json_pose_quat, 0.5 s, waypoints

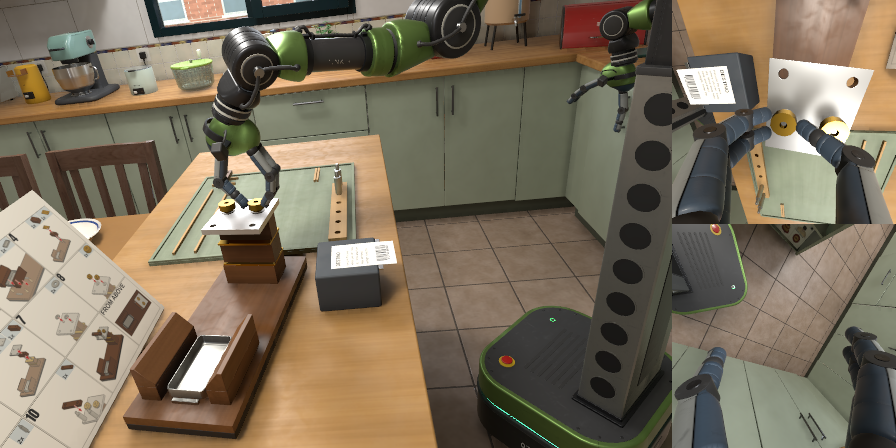R 151 -223 954, 42 -2 -91, 91 -4 42, 126, tips 0 -75 146, 12 74 147, -12 74 147. L 258 808 1053, -9 -9 -99, 74 66 -13, 26, tips 0 22 145, 12 -22 146, -12 -21 146. Base. Camera -435 1138 1386, 72 -51 -47, -63 -77 -11
{"right": {"position": [0.151, -0.223, 0.954], "rotation": [0.156, 0.707, 0.673, 0.148], "gripper": 0.126, "thumb": [0.000, -0.075, 0.146], "index": [0.012, 0.074, 0.147], "middle": [-0.012, 0.074, 0.147]}, "left": {"position": [0.258, 0.808, 1.053], "rotation": [0.026, -0.411, -0.909, 0.058], "gripper": 0.026, "thumb": [0.000, 0.022, 0.145], "index": [0.012, -0.022, 0.146], "middle": [-0.012, -0.021, 0.146]}, "base": [0.000, 0.000, 0.000]}

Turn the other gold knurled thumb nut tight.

{"right": {"position": [0.151, -0.222, 0.954]}, "left": {"position": [0.259, 0.809, 1.048], "rotation": [0.015, -0.233, -0.971, 0.058], "thumb": [0.000, 0.022, 0.144], "middle": [-0.012, -0.021, 0.145]}}
